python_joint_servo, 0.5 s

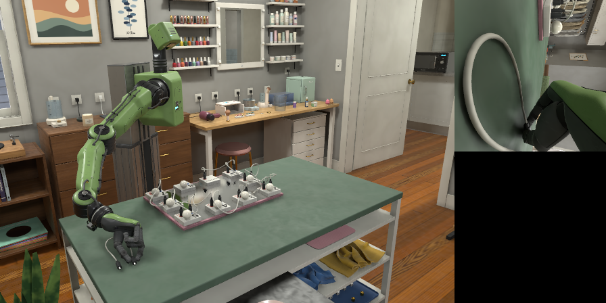R joints -22 71 34 46 11, 330 -785 850, 51 -64 -57, 81 59 6, 0, tips 14 37 123, 16 59 124, 7 43 65, -10 42 58. Torso joints 662. Base. Camera 843 -1531 1415, -29 91 -29, 96 29 -2
arm.servo_j([-0.383, 1.243, 0.595, 0.807, 0.192])
arm.gripper.move(0.000)
arm.move_thumb(0.014, 0.037, 0.123)
arm.move_index(0.016, 0.059, 0.124)
arm.move_middle(0.007, 0.043, 0.065)
arm.move_ring(-0.010, 0.042, 0.058)
torso.move(0.662)
base.move(0.000, 0.000, 0.000)

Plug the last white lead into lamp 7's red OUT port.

arm.servo_j([-0.398, 1.263, 0.586, 0.839, 0.216])
arm.move_thumb(0.016, 0.045, 0.121)
arm.move_index(0.018, 0.047, 0.121)
arm.move_middle(0.007, 0.044, 0.063)
arm.move_ring(-0.010, 0.043, 0.055)
